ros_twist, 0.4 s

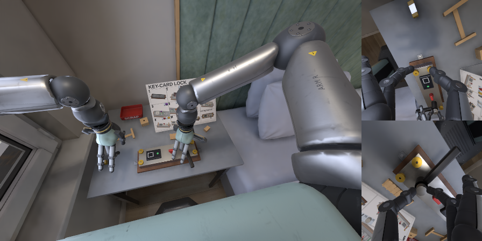R 416 -96 107, 1 0 -100, -80 60 -1, 19, tips 0 -20 144, 23 87 141, 0 17 146, -23 84 143. L 433 202 163, 0 0 -100, 93 -36 0, 31, tips 0 25 145, 23 -102 129, 0 -24 146, -23 -102 129. Base. Camera 130 -15 656, 63 -13 -77, -20 -98 0

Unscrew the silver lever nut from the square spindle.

right_twist: {linear: {x: 0.000, y: 0.000, z: 0.000}, angular: {x: -0.02, y: 0.02, z: 2.25}}
right_gripper: {position: 0.004}
right_thumb: {thumb_x: 0.000, thumb_y: 0.000, thumb_z: 0.000}
right_index: {index_x: 0.000, index_y: -0.008, index_z: 0.005}
right_middle: {middle_x: 0.000, middle_y: 0.000, middle_z: 0.000}
right_ring: {ring_x: 0.000, ring_y: -0.007, ring_z: 0.001}
left_twist: {linear: {x: 0.000, y: 0.001, z: 0.000}, angular: {x: 0.00, y: 0.00, z: 0.00}}
left_gripper: {position: 0.032}
left_thumb: {thumb_x: 0.000, thumb_y: 0.000, thumb_z: 0.000}
left_index: {index_x: 0.000, index_y: 0.000, index_z: 0.000}
left_middle: {middle_x: 0.000, middle_y: 0.000, middle_z: 0.000}
left_ring: {ring_x: 0.000, ring_y: 0.000, ring_z: 0.000}
cmd_vel: {linear: {x: 0.000, y: 0.000}, angular: {z: 0.000}}
